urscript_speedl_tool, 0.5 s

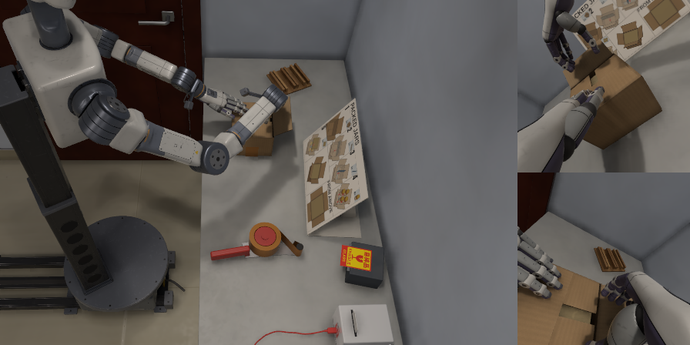R 131 1377 1253, -4 100 4, 22 -3 97, 70, tips 15 5 125, 21 89 125, 4 90 126, -13 90 122, -27 89 109. L -51 1456 1284, 12 99 0, -99 12 -3, 30, tips 55 -104 74, 27 -143 97, 4 -155 100, -17 -145 97, -39 -119 89. Base. Camera 1550, 6 81 58, 100 -7 0

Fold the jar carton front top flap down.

speedl(in_tool([-0.054, -0.015, -0.039, -0.08, 0.12, 0.71]), a=5) # right
rq_move(69) # right
set_thumb([0.000, 0.000, 0.000]) # right
set_index([0.000, 0.000, 0.000]) # right
set_middle([0.000, 0.000, 0.000]) # right
set_ring([0.000, 0.000, 0.000]) # right
set_little([0.000, 0.000, 0.000]) # right
speedl(in_tool([0.000, 0.000, 0.000, 0.00, 0.00, 0.00]), a=5) # left
rq_move(182) # left
set_thumb([0.000, 0.000, 0.000]) # left
set_index([0.001, 0.001, 0.003]) # left
set_middle([0.000, 0.004, 0.005]) # left
set_ring([-0.001, -0.001, 0.000]) # left
set_little([0.000, 0.000, 0.000]) # left
set_base([0.000, 0.000, 0.000])
